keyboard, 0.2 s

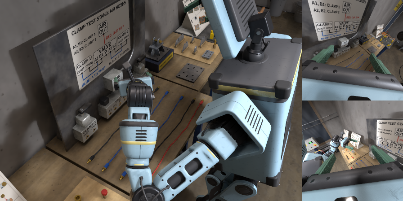R 181 448 1009, -79 23 -57, -57 6 82, 110. L -66 618 819, -16 35 92, 98 -7 20, 110. Base. Camera 1082, 1 67 75, 100 -1 0

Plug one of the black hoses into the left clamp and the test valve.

B 11 6 -1.5
